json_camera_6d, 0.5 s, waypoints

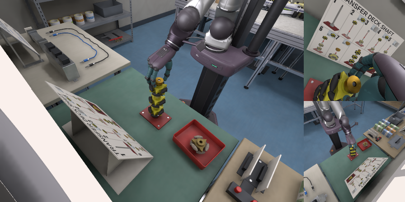R 30 -82 627, -4 66 75, -82 41 -40, 44, tips 15 17 124, 24 76 125, 6 76 126, -10 40 66, -21 39 60. Camera 655, 4 -67 -74
{"arm": {"position": [0.030, -0.082, 0.627], "rotation": [0.575, 0.631, -0.521, -0.817, 0.411, -0.403], "gripper": 0.044, "thumb": [0.015, 0.017, 0.124], "index": [0.024, 0.076, 0.125], "middle": [0.006, 0.076, 0.126], "ring": [-0.010, 0.040, 0.066], "little": [-0.021, 0.039, 0.060]}}

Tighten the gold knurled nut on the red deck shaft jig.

{"arm": {"position": [0.029, -0.083, 0.626], "rotation": [0.928, 0.303, -0.217, -0.370, 0.684, -0.629], "gripper": 0.044, "thumb": [0.015, 0.017, 0.124], "index": [0.024, 0.077, 0.125], "middle": [0.006, 0.077, 0.126], "ring": [-0.010, 0.040, 0.066], "little": [-0.021, 0.039, 0.060]}}
